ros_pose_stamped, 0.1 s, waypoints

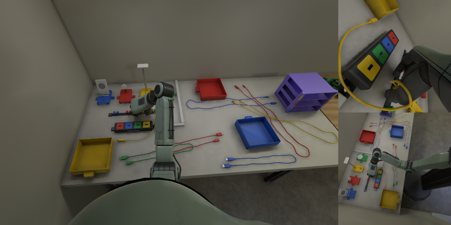R 668 -36 20, 34 -5 -94, 18 98 1, 24, tips 19 26 149, 20 86 150, 8 52 89, -13 49 79. Base. Head -17 51. Camera 102 -22 720, 60 -18 -78, -29 -96 0
pose: {position: {x: 0.6684, y: -0.0361, z: 0.0200}, orientation: {x: 0.092, y: 0.981, z: -0.009, w: 0.173}}
gripper: {position: 0.0238}
thumb: {thumb_x: 0.0194, thumb_y: 0.0259, thumb_z: 0.1488}
index: {index_x: 0.0197, index_y: 0.0857, index_z: 0.1500}
middle: {middle_x: 0.0082, middle_y: 0.0519, middle_z: 0.0894}
ring: {ring_x: -0.0134, ring_y: 0.0487, ring_z: 0.0794}
base: {forward: 0.0000, left: 0.0000, turn_left: 0.000}
head: {pan: -0.298, tilt: 0.899}

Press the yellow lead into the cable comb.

pose: {position: {x: 0.6637, y: -0.0346, z: 0.0349}, orientation: {x: 0.092, y: 0.981, z: -0.009, w: 0.173}}
gripper: {position: 0.0229}
thumb: {thumb_x: 0.0200, thumb_y: 0.0269, thumb_z: 0.1488}
index: {index_x: 0.0193, index_y: 0.0864, index_z: 0.1497}
middle: {middle_x: 0.0082, middle_y: 0.0520, middle_z: 0.0897}
ring: {ring_x: -0.0134, ring_y: 0.0487, ring_z: 0.0795}
base: {forward: 0.0007, left: 0.0000, turn_left: 0.000}
head: {pan: -0.295, tilt: 0.898}
